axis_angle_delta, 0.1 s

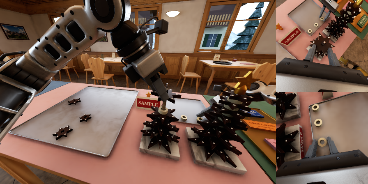R 519 -206 820, 1 64 -77, 100 -1 0, 35. L 371 8 1012, 27 -47 -84, -87 -49 0, 40. Base. Camera 129 19 1131, 87 19 -45, 21 -98 0

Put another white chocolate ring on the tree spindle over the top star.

right position: 0.0 0.0 0.0; gripper: 0.4
left position: 0.0 0.0 -3.0; rotation: -0.10 0.72 -0.69 0.1; gripper: 3.0
base: 0.0 0.0 0.0
